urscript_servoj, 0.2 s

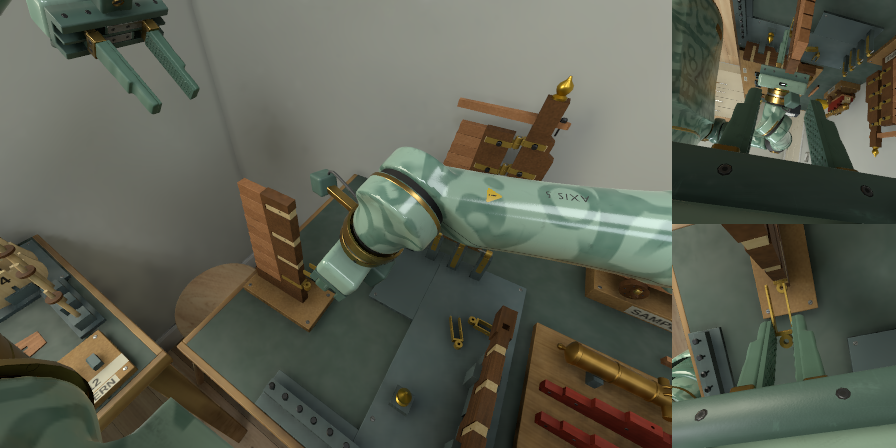R joints 104 0 -93 101 -116 74 -4, 388 164 130, 2 42 -91, 100 -7 -1, 16. L joints 95 82 -47 97 -93 137 71, 386 371 357, -5 -70 -71, 100 -7 0, 40. Torso joints 238. Base. Camera 181 40 485, 62 34 -71, 48 -88 0
servoj([1.8181, -0.0045, -1.6270, 1.7594, -2.0266, 1.2840, -0.0623]) # right
rq_move(219) # right
servoj([1.6552, 1.4369, -0.8231, 1.6866, -1.6159, 2.3983, 1.2349]) # left
rq_move(163) # left
set_torso([0.238])
set_base([0.000, 0.000, 0.0000])

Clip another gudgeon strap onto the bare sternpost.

servoj([1.8151, -0.0157, -1.6278, 1.7445, -2.0262, 1.2812, -0.0679]) # right
rq_move(255) # right
set_base([0.000, 0.000, 0.0001])
